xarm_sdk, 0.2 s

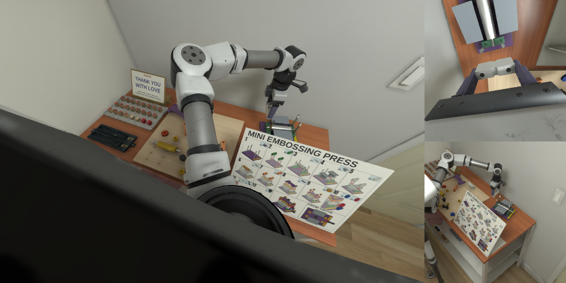R 795 -34 171, 0 0 -100, -97 -24 0, 75. Base. Head 22 56. Camera 236 26 641, 52 21 -83, 37 -93 0
arm.set_servo_cartesian([795.5, -34.2, 171.1, 179.9, -0.2, -76.1])
arm.set_gripper_position(579)
base.move(0.0, 0.0, 0.0)
head.move(22.0, 56.0)

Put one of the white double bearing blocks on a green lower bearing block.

arm.set_servo_cartesian([801.9, -61.6, 168.4, 180.4, -0.4, -75.5])
arm.set_gripper_position(479)
base.move(0.1, -0.1, 0.0)
